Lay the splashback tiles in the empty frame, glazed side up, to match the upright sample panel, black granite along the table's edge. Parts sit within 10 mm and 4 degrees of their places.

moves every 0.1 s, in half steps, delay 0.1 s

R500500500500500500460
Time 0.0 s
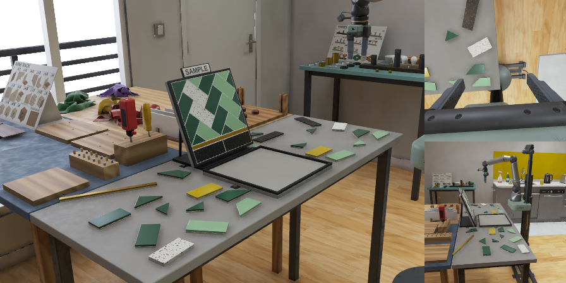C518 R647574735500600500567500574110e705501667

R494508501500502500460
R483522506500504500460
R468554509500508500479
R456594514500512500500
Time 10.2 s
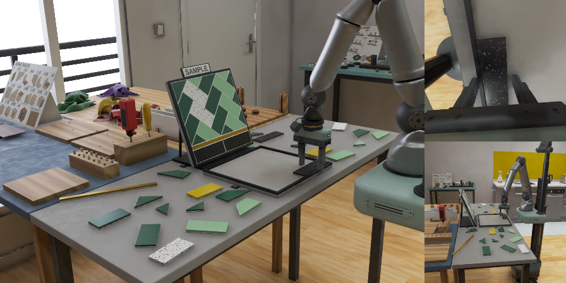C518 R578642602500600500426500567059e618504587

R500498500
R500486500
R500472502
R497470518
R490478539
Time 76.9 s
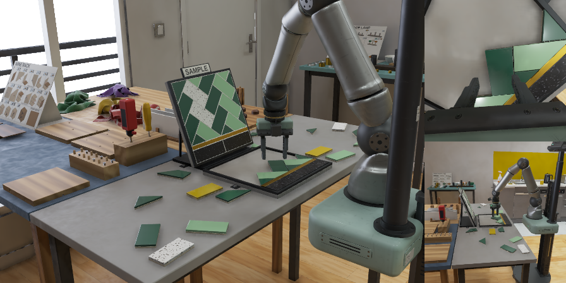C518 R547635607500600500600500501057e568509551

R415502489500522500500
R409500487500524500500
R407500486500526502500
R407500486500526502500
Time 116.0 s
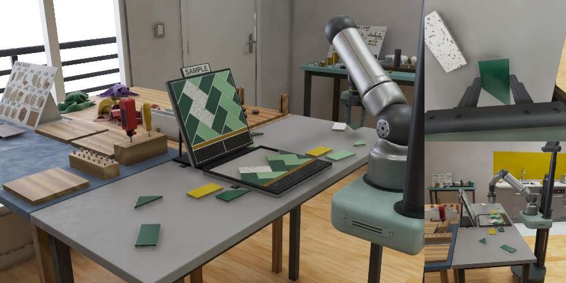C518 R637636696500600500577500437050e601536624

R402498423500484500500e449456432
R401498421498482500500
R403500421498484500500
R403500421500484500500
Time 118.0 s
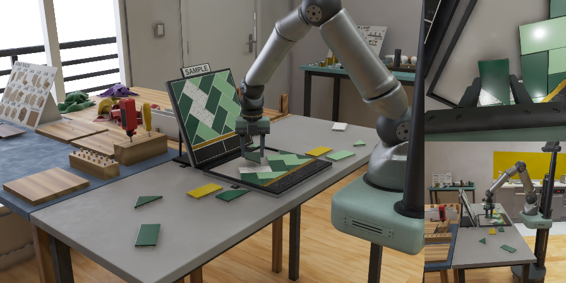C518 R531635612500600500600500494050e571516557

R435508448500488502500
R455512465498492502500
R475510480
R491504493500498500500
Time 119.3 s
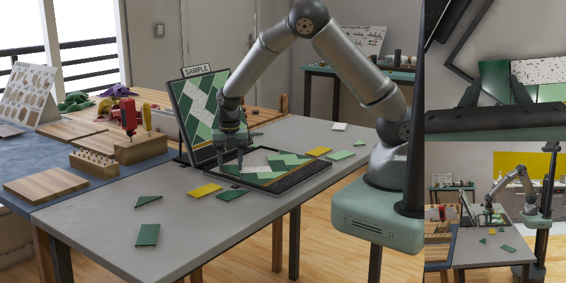C518 R512641597500600500600500505050e563522552

R506504487
R505500491
hold
hold
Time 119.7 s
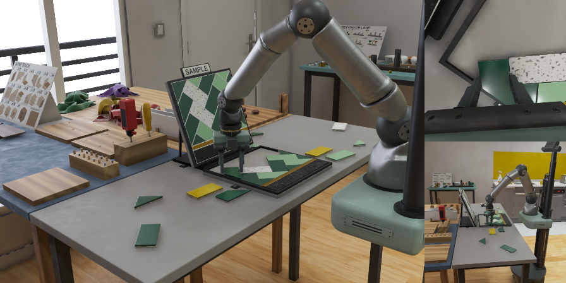C518 R513642595500600500600500505050e563522551

R500498500500500500515
hold
R500500500
hold
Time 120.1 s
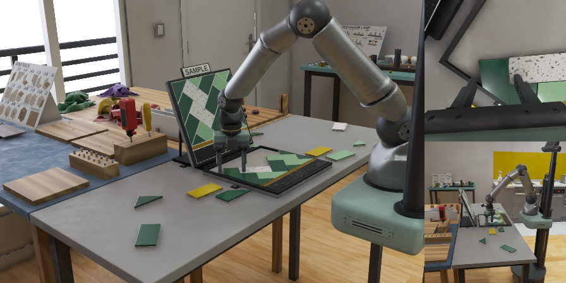C518 R513642595500600500600500505065e563522551

R500498500
R500484500
R498472498
R492474485
R482482469
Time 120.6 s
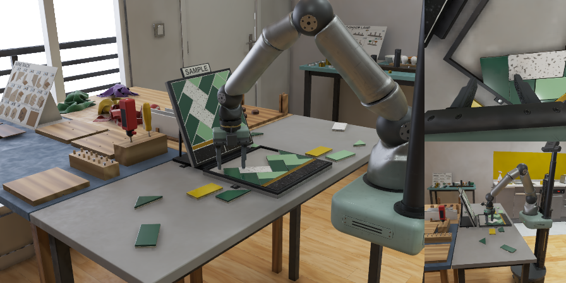C518 R513638595500600500600500505065e565521551

R467490447
R456496427500502500500
R446500411e487516450
R442500402e484520445
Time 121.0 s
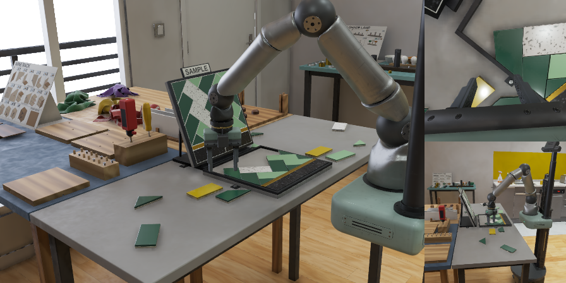C518 R505636582500600500600500504065e565521545

R440502398e485524449
R440502400500502500500e485526451
R442500400e485528453
R442500400e482530455
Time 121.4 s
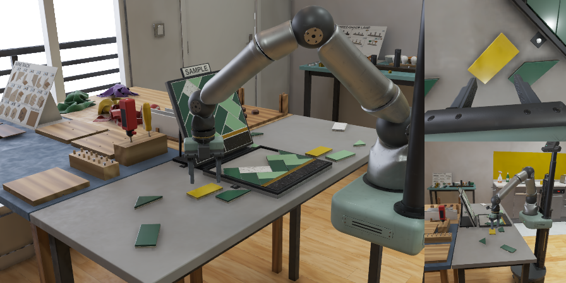C518 R492636559500600500600500503065e562526533

R440500400e480536457
R440500400500502502500e480540459
R440500400e480544461
R440500400e475550464
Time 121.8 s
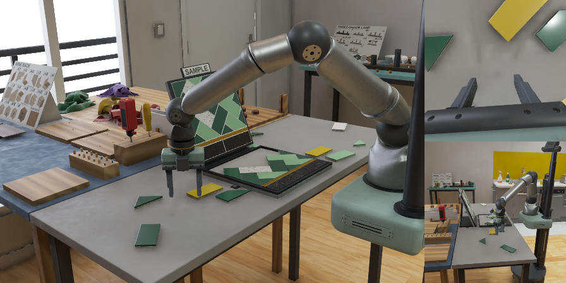C518 R479636537500600501600500502065e558534523

R440504400498502500500e472556468
R442506402
R446514411
R455522425
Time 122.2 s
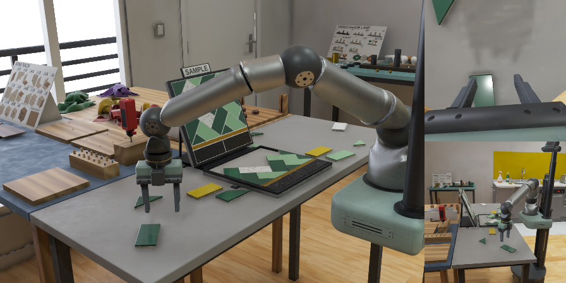C518 R465637515500600500600500501065e552547516

R468520445
R479516465
R488520484
R497526495
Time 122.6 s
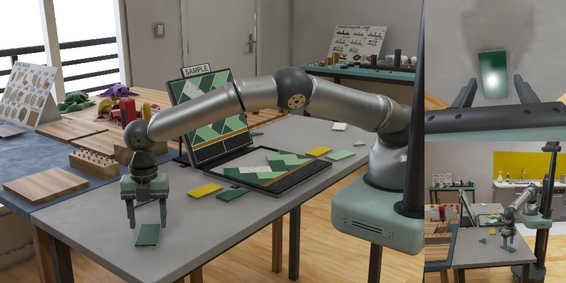C518 R459641504500600500600500501065e546559513

R500522500
R500516500
R500508500
R500502500
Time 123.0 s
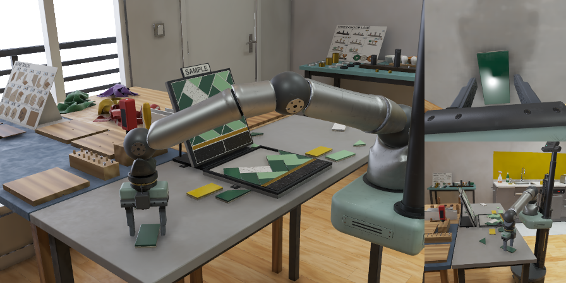C518 R459646504500600500600500501065e545561513

hold
hold
R500500500500502500460
R500500500500502500460
R500500500500500500460
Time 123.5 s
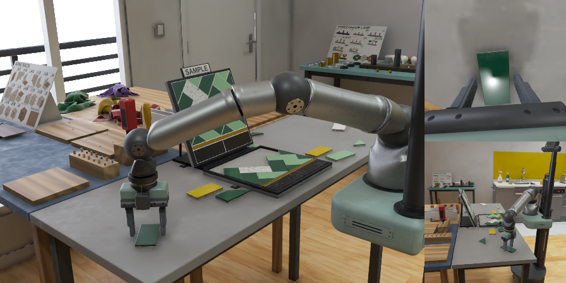C518 R459646504500600500600500501060e545561513

R500500500500500500490
R500498500500500500490
R500484500500500500490
R502466502
R510458516
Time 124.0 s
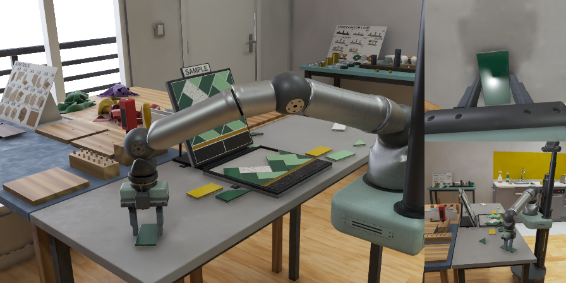C518 R459645504500600500600500501050e545561513

R521460533
R538470556
R551484576500498500500
R561492590e536432517
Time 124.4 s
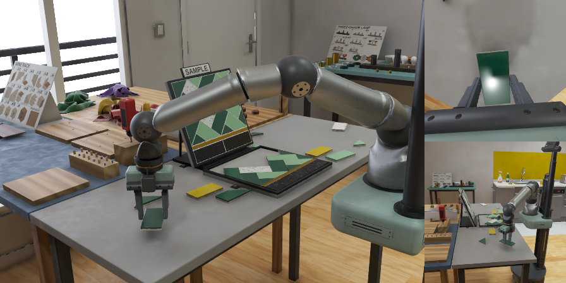C518 R464636511500600500600500501050e550550515

R566496599
R568498601
R567500605502498498500
R570500603
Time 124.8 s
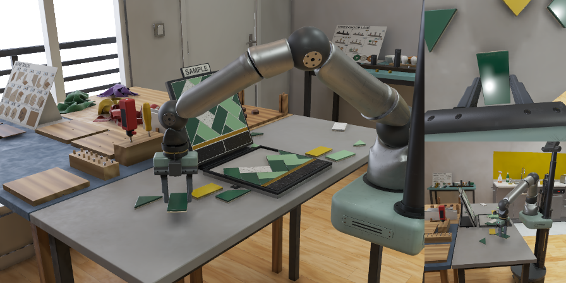C518 R478636533499600499600501501050e558535521

R570498601
R570498601
R568500603e522468544
R568500603500498500500e520472543
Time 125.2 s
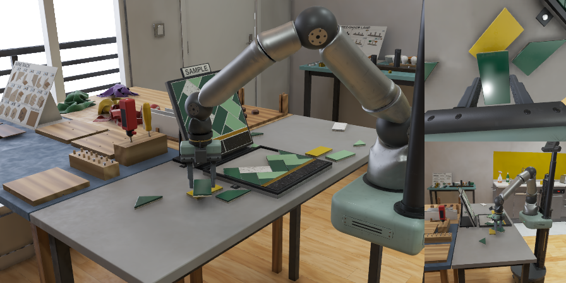C518 R493636555500600500600500503050e564525531

R570498603
R570498603
R568500601
R568500601
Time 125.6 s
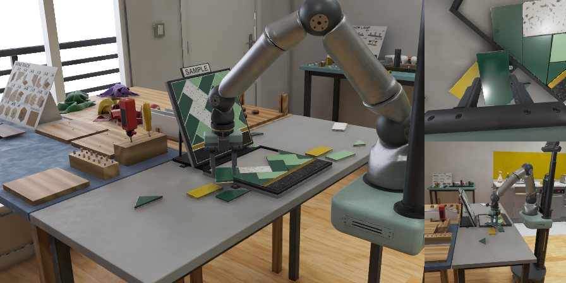C518 R509636578499600500600501504050e568519542

R568498603500498498500
R570498603
R568500601
R561502590e505498545
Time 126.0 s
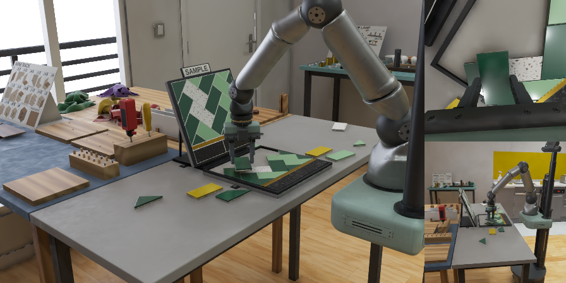C518 R524636601500600500600500505050e571516554

R551504578e500502538
R538508556e498504530
R525510536e497506522
R512508518
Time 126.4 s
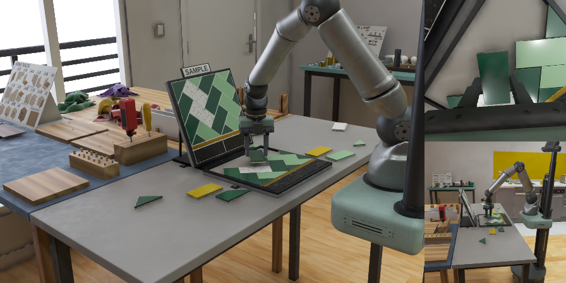C518 R535637618500600500600500505050e572516563

hold
hold
hold
R500506500500498502500
